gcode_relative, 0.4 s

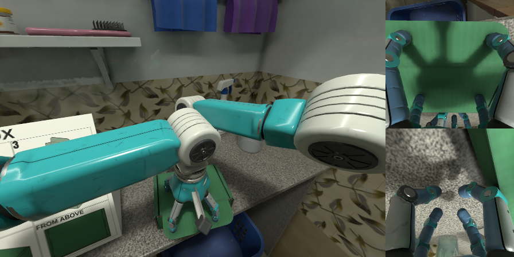R 544 -43 47, 11 23 -97, -33 93 18, 35, tips 0 -24 123, 24 0 123, 0 24 123, -24 0 124. L 379 -55 70, 15 0 -99, -73 67 -11, 118, tips 0 65 121, 68 0 122, 0 -66 123, -66 0 124. Base. Head -12 30. Camera 163 -18 402, 85 -18 -50, -21 -98 0

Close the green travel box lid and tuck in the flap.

T1 G91 G1 X0.0 Y0.0 Z0.0 A0.0 B0.0 C0.0 S34.4
T2 G91 G1 X-0.1 Y-0.2 Z-0.6 A0.0 B0.0 C0.0 S120.7
T2 M100 (thumb) 0.0 2.3 2.6
T2 M100 (index) -5.8 0.0 0.5
T2 M100 (ring) -0.2 0.0 -1.1
